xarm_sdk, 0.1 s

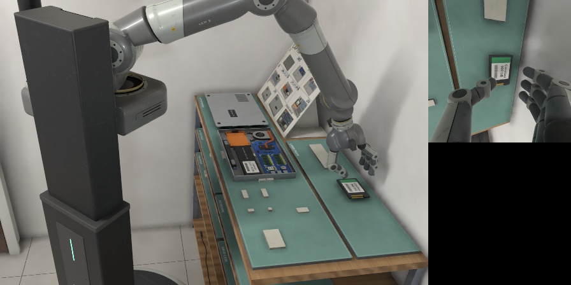R 509 -539 95, 21 -25 -94, 66 -68 33, 52, tips 0 -18 176, 30 56 178, 0 57 178, -30 57 178. Base. Camera -670 -773 837, 72 46 -51, 56 -83 5
arm.set_servo_cartesian([508.5, -539.2, 94.7, 160.8, 1.2, 43.5])
arm.set_gripper_position(290)
arm.move_thumb(0.0, -18.3, 176.1)
arm.move_index(30.3, 56.3, 178.0)
arm.move_middle(0.0, 56.9, 178.3)
arm.move_ring(-30.3, 57.0, 178.3)
base.move(0.0, 0.0, 0.0)

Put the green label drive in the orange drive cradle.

arm.set_servo_cartesian([508.9, -539.9, 92.3, 162.0, 1.2, 43.5])
arm.set_gripper_position(289)
arm.move_thumb(0.0, -18.4, 175.5)
arm.move_index(30.3, 56.4, 177.9)
arm.move_middle(0.0, 57.4, 178.6)
arm.move_ring(-30.3, 57.2, 178.5)
base.move(0.0, -0.1, 0.0)
